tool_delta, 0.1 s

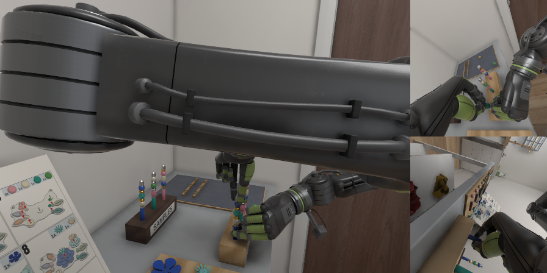R 85 333 526, -89 37 27, -30 -1 -96, 0, tips 16 37 124, 17 57 125, 7 45 63, -10 43 56, -22 42 51. L 84 250 525, -2 100 -2, 5 -1 -100, 1, tips 17 -39 124, 24 -52 125, 6 -57 125, -10 -42 56, -22 -42 51. Base. Camera 404, 1 21 98, 100 -3 0

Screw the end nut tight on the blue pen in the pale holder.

R501501498500500500500t503524490i503477490m500500501r500499500l501500501 L499500500500501537499t498485494i499504498m500509496r499500500l501501501 B500500500
